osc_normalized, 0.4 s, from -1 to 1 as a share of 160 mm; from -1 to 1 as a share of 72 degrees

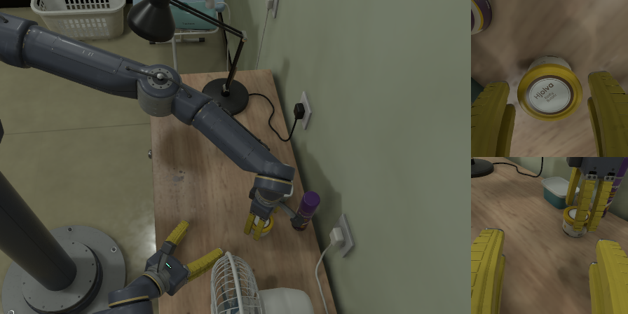R 649 -21 121, 43 85 -32, 89 -45 -1, 89. L 791 103 51, 0 0 -100, -37 -93 0, 79. Camera 750 -390 1093, -6 55 -84, 98 21 7

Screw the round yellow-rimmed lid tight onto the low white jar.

[0.000, 0.000, 0.000, 0.000, 0.000, 0.000, -0.60, -0.002, 0.001, 0.020, 0.000, 0.000, 0.000, -0.51]
